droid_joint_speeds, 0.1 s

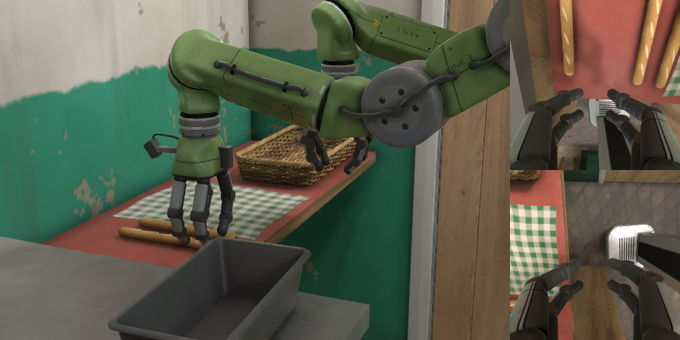R joints -9 -53 74 87 127 138 -40, 336 -152 111, 1 -1 -100, -100 7 -1, 37, tips 18 -27 147, 18 26 146, -18 26 146, -18 -27 147. L joints -9 -17 61 59 133 129 -131, 472 140 72, 1 0 -100, -7 -100 0, 34, tips 18 25 147, 18 -25 147, -18 -25 147, -18 25 147. Torso joints 810. Base. Camera 59 1076 452, 32 -91 -27, -94 -33 -2

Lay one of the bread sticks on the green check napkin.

[-0.02, -0.02, 0.00, 0.02, -0.01, 0.00, 0.02, 0.70, 0.000, 0.000, 0.000, 0.000, 0.000, 0.000, 0.000, 0.000, 0.000, 0.000, 0.000, 0.000, 0.01, -0.03, 0.01, 0.02, 0.00, 0.01, -0.01, 0.73, 0.000, 0.000, 0.000, 0.000, 0.000, 0.000, 0.000, 0.000, 0.000, 0.000, 0.000, 0.000, 0.000, 0.149, -0.178, -0.12]
